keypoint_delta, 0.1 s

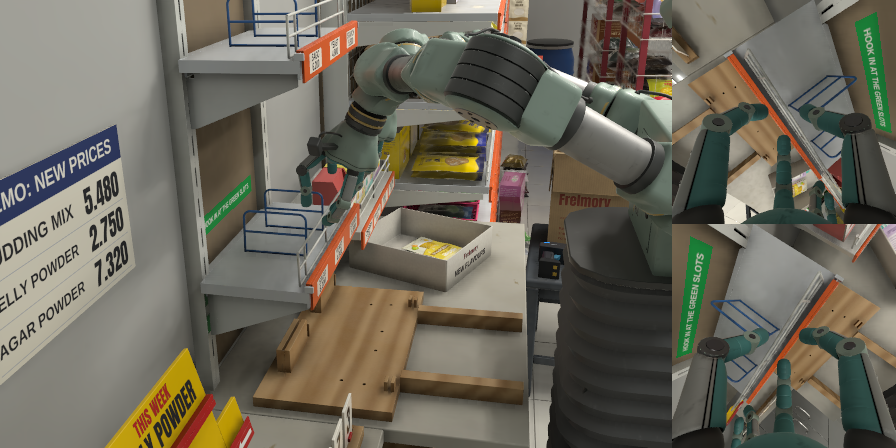R 11 407 1310, -41 91 9, 88 42 -20, 41, tips 0 -29 147, 25 14 147, -25 14 147. L -30 407 1130, -41 91 10, -88 -42 20, 42, tips 0 29 147, 25 -15 147, -25 -14 147. Base. Camera 1517, -1 36 93, 100 3 0

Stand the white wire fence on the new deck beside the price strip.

R516497502495499501504503499t500496500i503502500m496502500 L514497492496499500505503498t500504500i503498500m496498500 B500500500
